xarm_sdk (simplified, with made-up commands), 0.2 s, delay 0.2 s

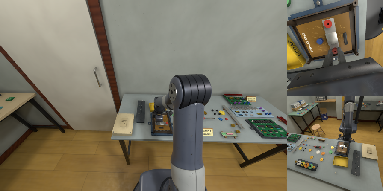R 478 55 852, 1 0 -100, -100 -7 -1, 18. Base. Camera 26 155 1504, 77 1 -64, 2 -100 0
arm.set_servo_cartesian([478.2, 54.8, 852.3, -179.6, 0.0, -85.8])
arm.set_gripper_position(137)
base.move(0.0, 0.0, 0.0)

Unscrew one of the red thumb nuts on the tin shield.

arm.set_servo_cartesian([478.6, 55.1, 851.8, -179.7, -0.3, -34.6])
arm.set_gripper_position(77)
